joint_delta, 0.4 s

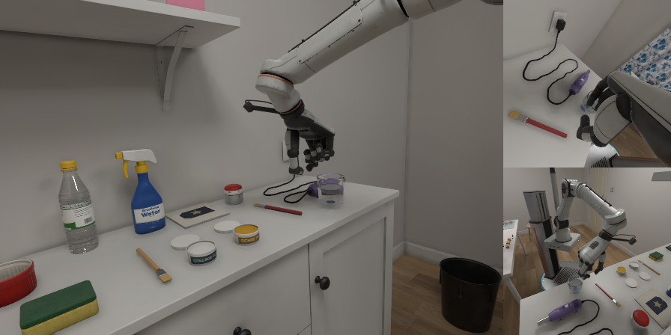R joints 36 32 79 -66 90 78, 492 -485 913, -1 -2 -100, -61 -79 2, 13, tips 25 42 155, 25 92 157, 9 62 105, -14 57 94, -30 56 84. Torso joints 408. Camera 555 318 1095, 11 -98 -19, -99 -10 -7

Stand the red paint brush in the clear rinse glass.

R467548511512431564499t500499500i500499500m500500500r500500500l500500499
